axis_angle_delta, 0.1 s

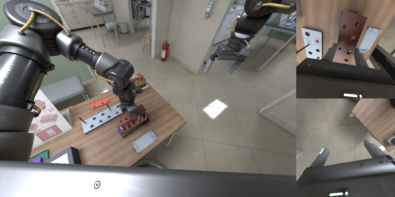R 560 -337 1154, 0 0 -100, 0 100 0, 110. L 409 113 954, 0 0 -100, -79 -61 0, 53. Base. Camera 126 3 1460, 62 3 -78, 4 -100 0

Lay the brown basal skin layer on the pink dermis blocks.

right position: 0.0 0.0 0.0
left position: -0.1 0.0 -0.2; gripper: 4.3
base: 0.0 0.0 0.0
